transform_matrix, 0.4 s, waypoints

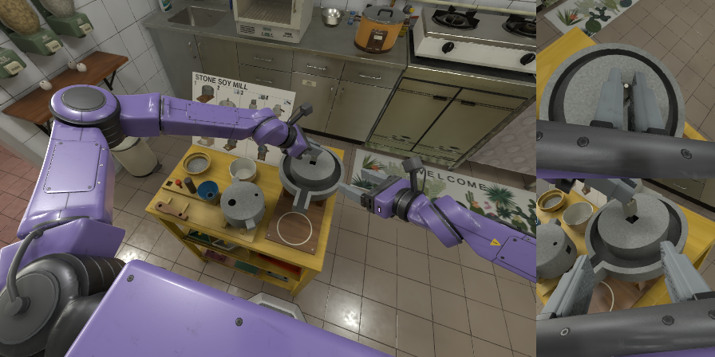R 480 -96 258, 55 68 -49, 78 -63 0, 70. L 587 20 226, 44 -65 -63, -83 -56 0, 12. Base. Head 18 56. Camera 119 21 725, 53 17 -83, 31 -95 0
right matrix: 0.308 0.777 0.549 0.480 0.378 -0.630 0.679 -0.096 0.873 -0.002 -0.487 0.258; gripper: 0.070
left matrix: 0.348 -0.829 0.437 0.587 -0.519 -0.559 -0.646 0.020 0.780 -0.002 -0.625 0.226; gripper: 0.012
base: 0.000 0.000 0.000
head: 0.316 0.976

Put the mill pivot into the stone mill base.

right matrix: 0.307 0.777 0.549 0.479 0.378 -0.629 0.679 -0.096 0.873 -0.001 -0.487 0.258
left matrix: 0.347 -0.829 0.439 0.588 -0.517 -0.560 -0.647 0.021 0.782 -0.002 -0.623 0.222; gripper: 0.000
head: 0.314 0.976
